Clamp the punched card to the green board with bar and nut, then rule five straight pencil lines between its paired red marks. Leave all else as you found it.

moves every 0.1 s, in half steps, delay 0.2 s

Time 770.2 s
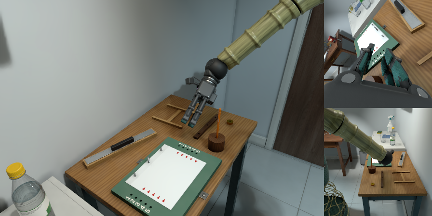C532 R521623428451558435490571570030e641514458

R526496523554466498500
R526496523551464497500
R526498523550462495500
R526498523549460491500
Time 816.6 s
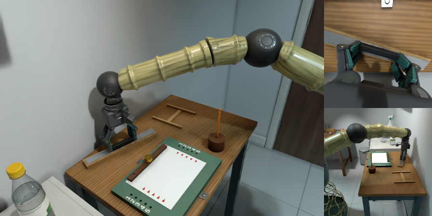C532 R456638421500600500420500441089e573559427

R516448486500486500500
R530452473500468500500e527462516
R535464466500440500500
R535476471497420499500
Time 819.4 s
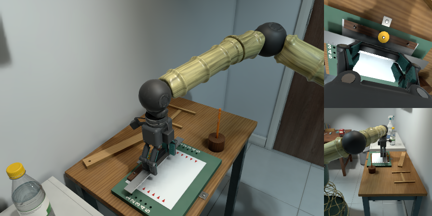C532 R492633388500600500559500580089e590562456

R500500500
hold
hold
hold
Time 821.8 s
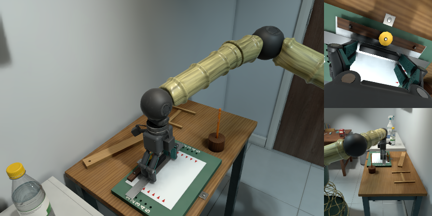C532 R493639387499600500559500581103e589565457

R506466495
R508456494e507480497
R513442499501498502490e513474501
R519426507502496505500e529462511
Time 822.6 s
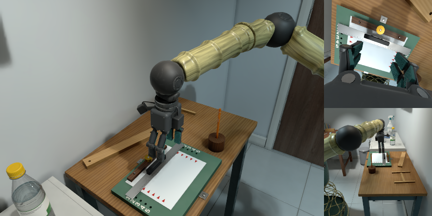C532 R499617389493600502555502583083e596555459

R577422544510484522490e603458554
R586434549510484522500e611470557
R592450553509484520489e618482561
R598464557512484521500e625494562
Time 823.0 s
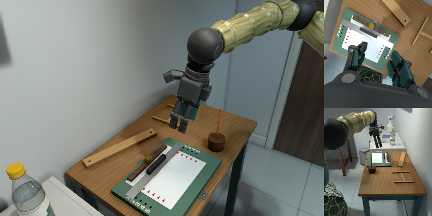C532 R514598397476597507544505590064e616544469

R598482557514484522496e626504560
R595500554514486520500e622518557
R578514546510488517500e605526547
R557526534508490512500e575526534
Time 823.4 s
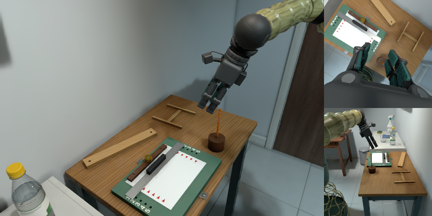C532 R535592409458590512532503595050e643542482

R532524518505494506500e542518520
R513514505e517508508
R502504499502500499500e500502500
hold
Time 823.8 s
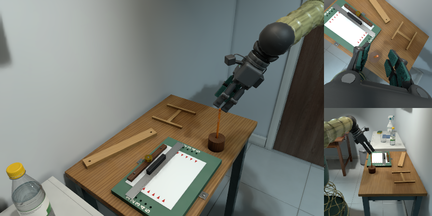C532 R546596415450585513526500596050e661547491

hold
hold
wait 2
R495520502500500500494
R489542505501500502487
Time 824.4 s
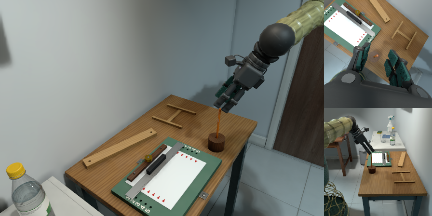C532 R546596415450586514526500596050e661547491

R486560504e482524508
R490564502502500499496e478528510
R495566502e483528510
R498564501500500500496e487528510
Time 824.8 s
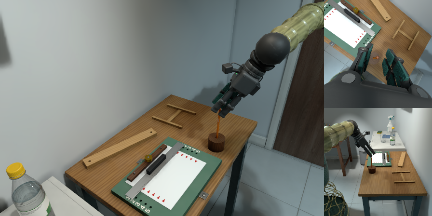C532 R544604416450585514527500596037e659550492

R500564500e487528510
R500562500500500500497e486528508
R502554499e488528508
R500538500
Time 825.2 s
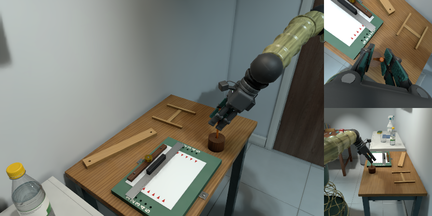C532 R543618417450585514526499596029e655556494

R500520500
hold
hold
R500500500500500500474
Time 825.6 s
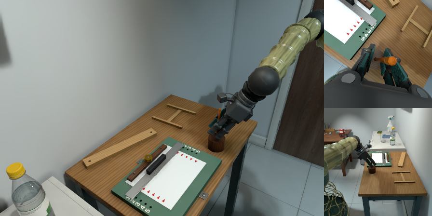C532 R543627417450585514526499596026e653561495

hold
hold
hold
hold
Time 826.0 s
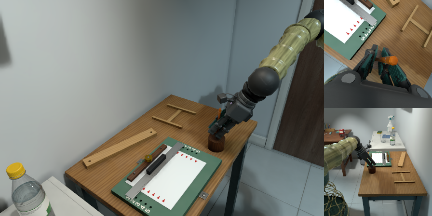C532 R543627417450585514526499596006e653561495

hold
R499474498
R499448498
R501434497e514472492
R498436496e510478493
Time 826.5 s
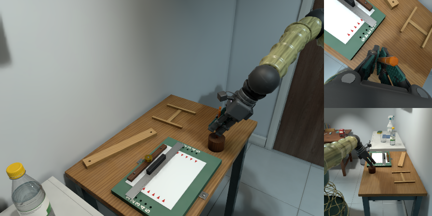C532 R543624417450585514526499596006e653560494

R480460485498496501500
R459484468497492503500
R437498452497490503500e435500481
R425500442495488504500e422506478
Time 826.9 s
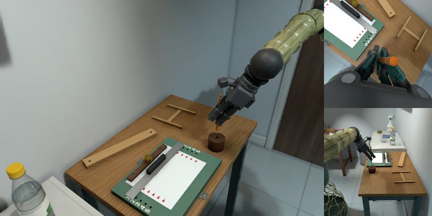C532 R541613414449585513525500597006e654554492

R418502436494486505500e419508475
R418498436494484505500e422510474
R418498436494484505500e423512471
R417498437494486507500e427512469
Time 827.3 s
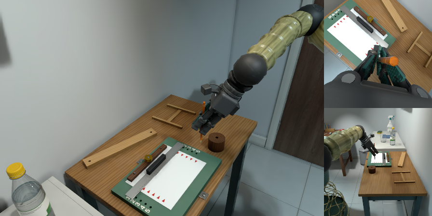C532 R524613402447584505515504599006e639554487

R417500437493486508500e426518468
R418500436494484507500e428520467
R418498436494484505500e429520464
R421500437494486505500e433522462
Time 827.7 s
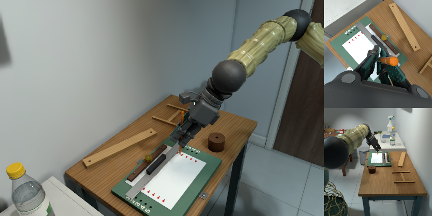C532 R507613388444583495504509600006e622557480

R430506446494488507500e444522468
R443516456496492506500e450524472
R457526467497496503500e459522477
R468536473e467522480
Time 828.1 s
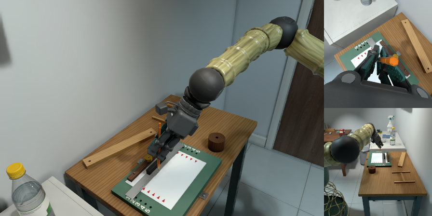C532 R491613376442581487494512599006e607561472

R476538480e473520484
R481530487e479516488
R490514492
R498506496
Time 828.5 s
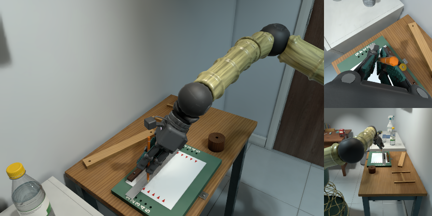C532 R484621371442580485493513599006e599566467

hold
hold
hold
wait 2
R496504500
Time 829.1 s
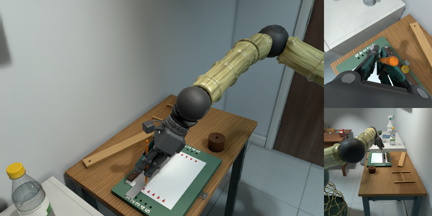C532 R483622370442580485493513599006e598567466

R492510501
R490510502
R493508503
R497506503
R497506503
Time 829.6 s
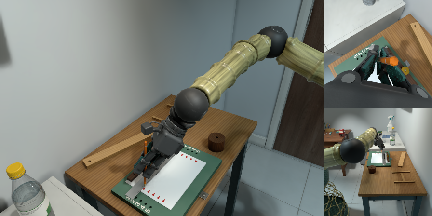C532 R482624370442580485493513599006e597568466

hold
hold
hold
hold
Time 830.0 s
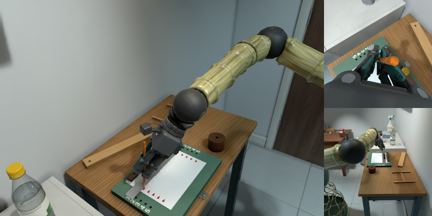C532 R481624371442580485493514599006e597568466

R497504503
R499506507
R503506512
R508506518
R513506523
R513506525
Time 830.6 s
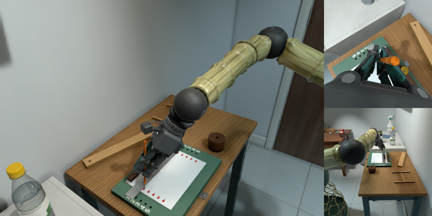C532 R482624372442580484493514599006e598568467

R513506525
R513506525
R513506525
R513506523
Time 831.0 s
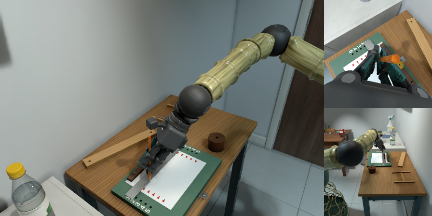C532 R485624377442580484493514599006e602568471

R513506523
R513506525
R515506524
R515506524
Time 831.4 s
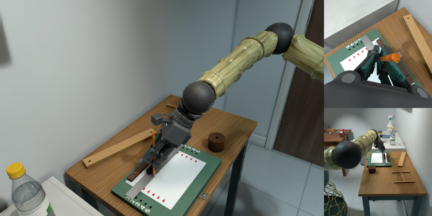C532 R488624381442580484493514599006e606567474

R513506525
R513506525
R513506525
R513506523
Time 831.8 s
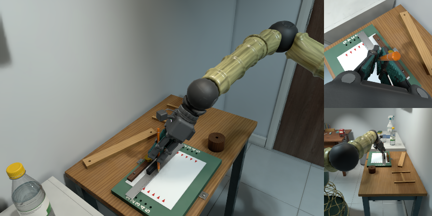C532 R492624386442580484493514599006e611566477

R513506523
R515506524
R515506524
R513506523
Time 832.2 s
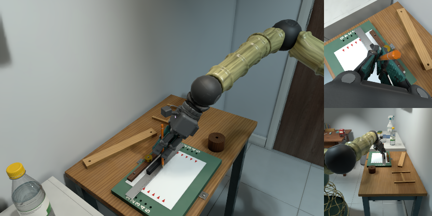C532 R495624390442580484493514599006e615566480

R513506523
R515506524
R515506524
R513506525
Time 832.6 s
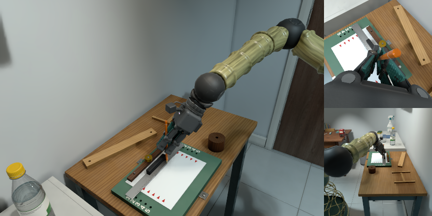C532 R498624395442580484493514599006e620565483

R513506523
R514506522
R515506524
R515506524
